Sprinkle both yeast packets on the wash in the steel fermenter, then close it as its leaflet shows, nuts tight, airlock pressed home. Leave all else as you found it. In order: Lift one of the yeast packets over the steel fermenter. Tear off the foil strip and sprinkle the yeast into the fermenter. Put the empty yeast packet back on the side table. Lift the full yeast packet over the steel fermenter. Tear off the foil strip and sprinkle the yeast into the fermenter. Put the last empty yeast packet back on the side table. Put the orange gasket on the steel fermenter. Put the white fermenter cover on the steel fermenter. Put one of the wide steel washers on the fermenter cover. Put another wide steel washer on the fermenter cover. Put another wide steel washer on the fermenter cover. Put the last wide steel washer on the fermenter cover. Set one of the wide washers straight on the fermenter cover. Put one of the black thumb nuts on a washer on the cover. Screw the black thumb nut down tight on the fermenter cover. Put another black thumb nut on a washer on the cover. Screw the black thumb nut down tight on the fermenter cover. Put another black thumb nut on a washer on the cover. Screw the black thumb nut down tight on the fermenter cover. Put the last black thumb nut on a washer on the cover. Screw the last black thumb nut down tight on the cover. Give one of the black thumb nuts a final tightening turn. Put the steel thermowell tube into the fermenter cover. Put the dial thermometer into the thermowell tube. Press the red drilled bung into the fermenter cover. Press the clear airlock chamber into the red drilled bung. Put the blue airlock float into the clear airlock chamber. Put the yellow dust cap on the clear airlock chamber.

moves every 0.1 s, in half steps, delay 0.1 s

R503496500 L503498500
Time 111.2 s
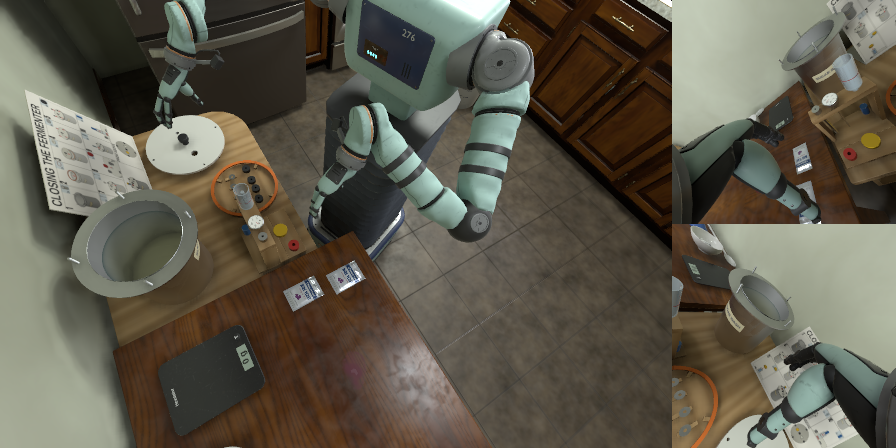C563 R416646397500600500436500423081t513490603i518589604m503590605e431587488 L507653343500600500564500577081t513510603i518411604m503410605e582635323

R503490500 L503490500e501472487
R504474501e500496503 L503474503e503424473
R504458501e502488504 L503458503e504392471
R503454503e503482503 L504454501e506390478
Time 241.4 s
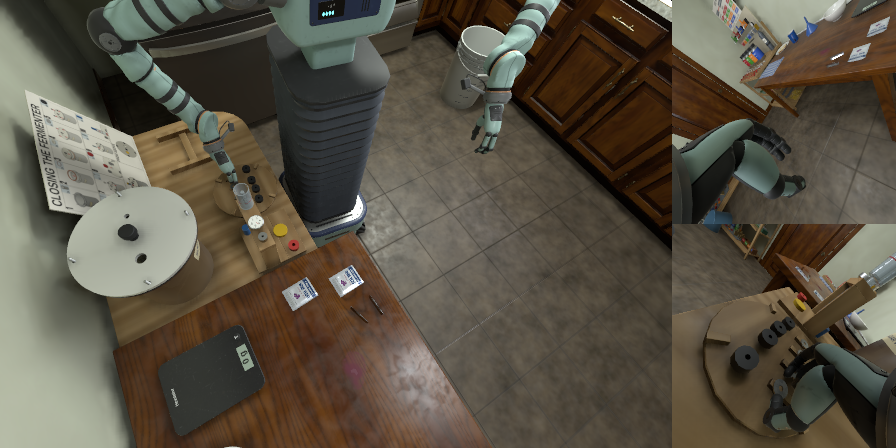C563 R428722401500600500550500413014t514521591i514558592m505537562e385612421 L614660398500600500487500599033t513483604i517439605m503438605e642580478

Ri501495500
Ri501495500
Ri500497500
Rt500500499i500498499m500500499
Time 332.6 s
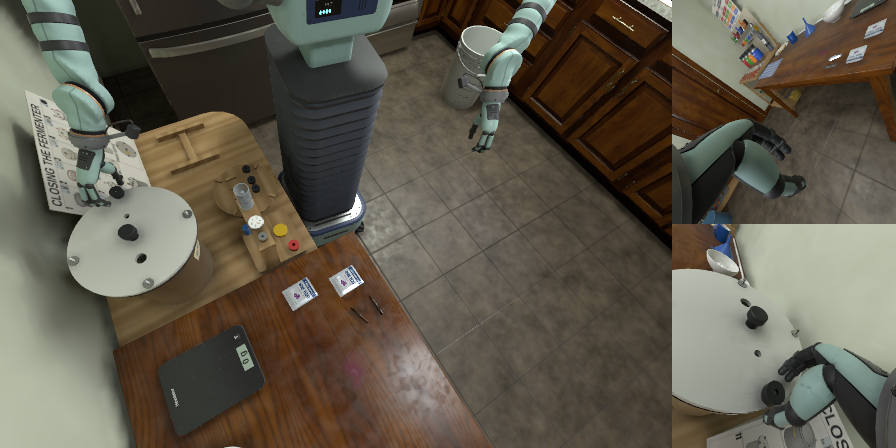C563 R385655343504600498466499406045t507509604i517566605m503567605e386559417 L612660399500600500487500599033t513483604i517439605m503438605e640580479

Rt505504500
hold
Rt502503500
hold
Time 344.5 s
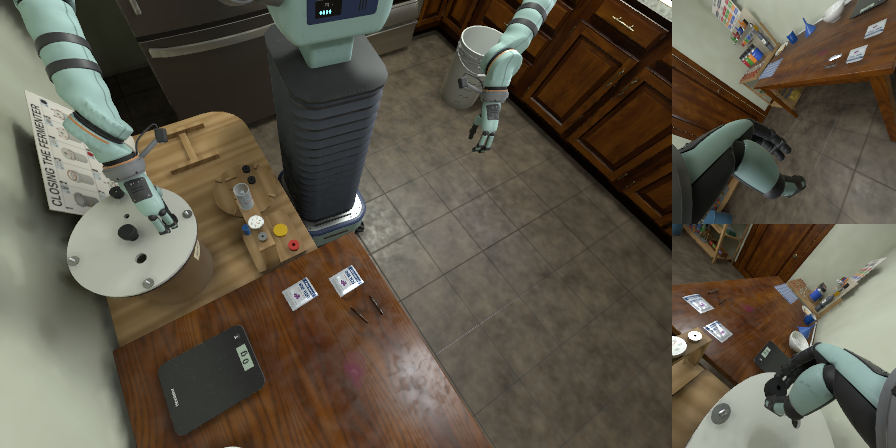C563 R424644316501600501545500411020t513522604i518555605m503553605e390573398 L612660399500600500487500599033t513483604i517439605m503438605e640580479

R468502407
R473502419499504501500e537554444
R480500436499504501500e538536451
R486498455497504503500e531528463
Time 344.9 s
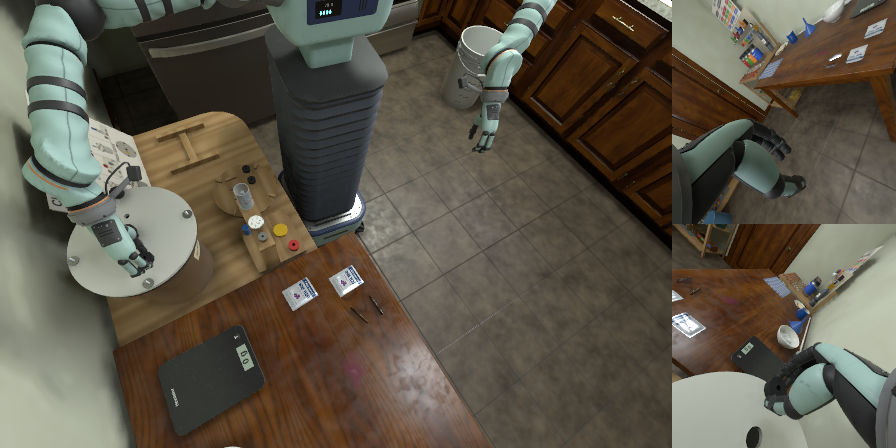C563 R417646299501600501543500410020t513522605i518555605m503553605e395584389 L612660399500600500487500599033t513483604i517439605m503438605e640580479

R493496475e520516478
hold
hold
hold
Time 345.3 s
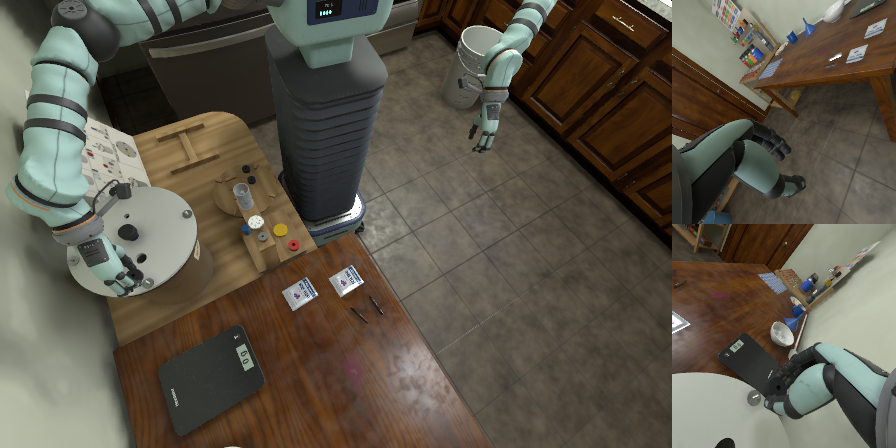C563 R415646292500600500542500409020t513522605i518555605m503553605e400587384 L612660399500600500487500599033t513483604i517439605m503438605e640580479

hold
R501498501
hold
hold
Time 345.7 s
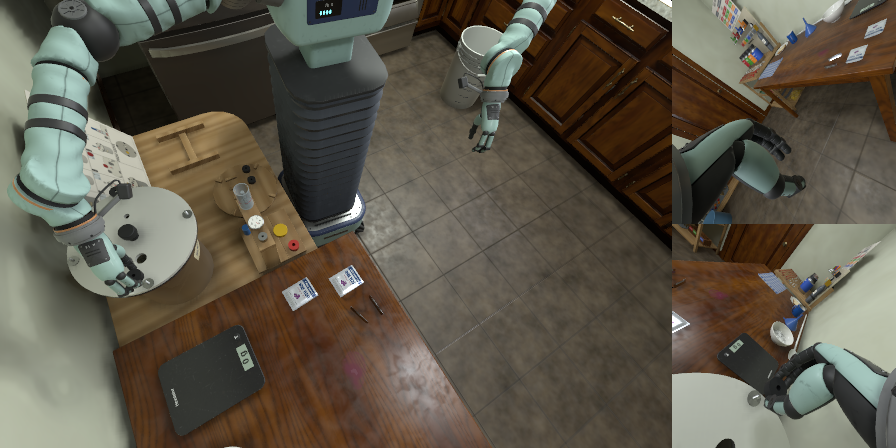C563 R415646292500600500542500409020t513522605i518555605m503553605e400587384 L612660399500600500487500599033t513483604i517439605m503438605e640580479

hold
hold
hold
R500494503
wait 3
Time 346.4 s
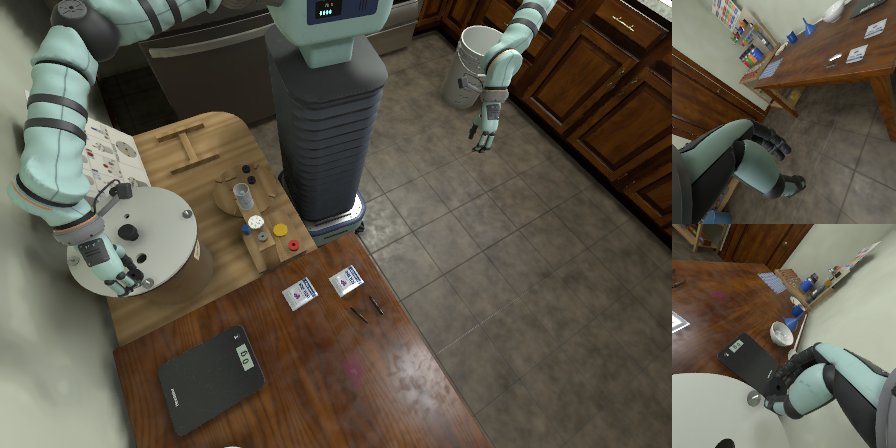C563 R415646292500600500542500409020t513522605i518555605m503553605e400587384 L612660399500600500487500599033t513483604i517439605m503438605e640580479

R500508503501500496500
R500518503502500491500
R500520503
R499520501501500496500
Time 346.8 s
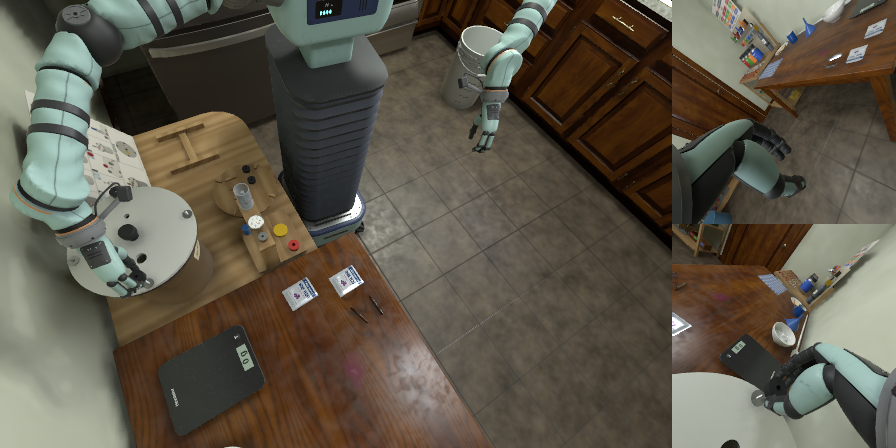C563 R415649292504600501542500409020t513522605i518555605m503553605e401590383 L612660399500600500487500599033t513483604i517439605m503438605e640580479

R499516501
R500510503
R502506504
R502504504
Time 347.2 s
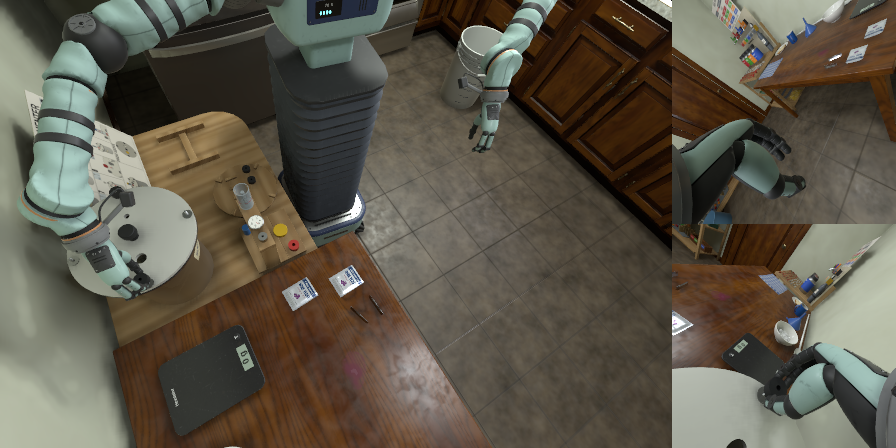C563 R415653292505600502542500409020t513522605i518555605m503553605e401592382 L612660399500600500487500599033t513483604i517439605m503438605e640580479

hold
hold
hold
R500502503
R500506503
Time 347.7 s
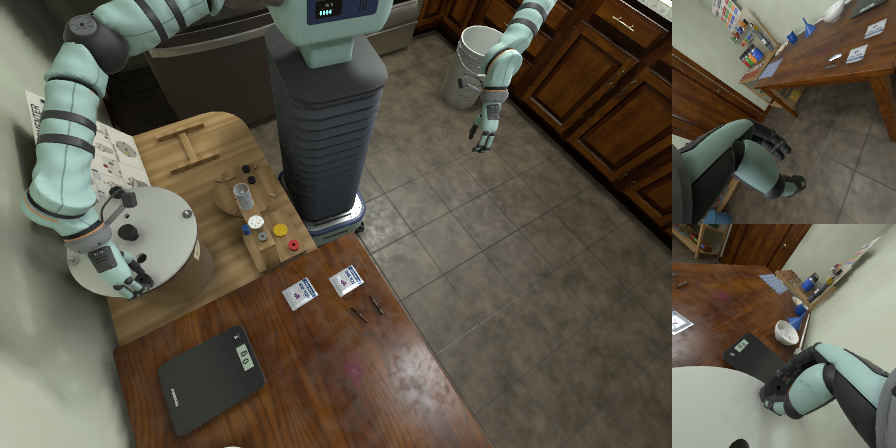C563 R415653292505600502542499409020t513522605i518555605m503553605e401593382 L612660399500600500487500599033t513483604i517439605m503438605e640580479

R500504503
hold
hold
hold
